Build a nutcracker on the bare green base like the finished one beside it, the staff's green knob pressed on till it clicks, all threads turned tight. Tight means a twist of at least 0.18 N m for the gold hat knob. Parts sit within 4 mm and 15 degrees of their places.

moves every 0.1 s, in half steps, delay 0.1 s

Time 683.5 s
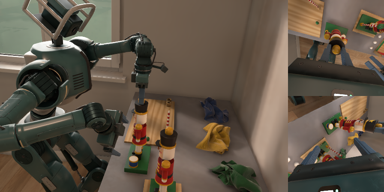C524 R487633448533573560519433572110e398603393 L504618495500600500514500401032e498573569

L500500500498390502500
L498500500500390502500e496482501
L500500500500390502500
L500500500500390500500
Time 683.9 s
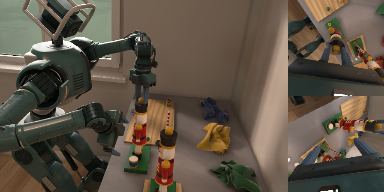C524 R487633448533573560519433572110e398603393 L504618495500600499575499434032e497571570

L500500500500390502500e492480500
L500500500500390502500
L500498500500390500500
L500500500500390500500e492480498
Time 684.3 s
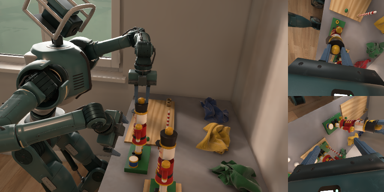C524 R487633448533573560519433572110e398603393 L504618495501600499598499518032e495566570

L500500500500390502500
L500500500498390502500e490476500
L500500500498390502500
L500500500500390500500
